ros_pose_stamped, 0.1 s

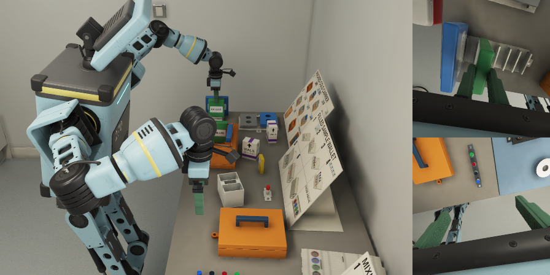R 411 -441 359, 1 0 -100, 0 -100 0, 110. L 403 615 122, 1 0 -100, -1 -100 0, 21. Base. Camera 490 -1278 1036, -6 85 -51, 100 6 -2
right_pose: {position: {x: 0.4111, y: -0.4408, z: 0.3586}, orientation: {x: 1.000, y: 0.000, z: 0.005, w: 0.000}}
right_gripper: {position: 0.1100}
left_pose: {position: {x: 0.4031, y: 0.6154, z: 0.1225}, orientation: {x: -1.000, y: 0.004, z: -0.007, w: 0.001}}
left_gripper: {position: 0.0214}
base: {forward: 0.0000, left: 0.0000, turn_left: 0.000}

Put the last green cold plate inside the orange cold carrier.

right_pose: {position: {x: 0.4105, y: -0.4412, z: 0.3589}, orientation: {x: 1.000, y: 0.000, z: 0.006, w: 0.000}}
left_pose: {position: {x: 0.4088, y: 0.6102, z: 0.1618}, orientation: {x: -1.000, y: 0.005, z: -0.007, w: 0.001}}
left_gripper: {position: 0.0007}
base: {forward: 0.0000, left: 0.0001, turn_left: 0.000}
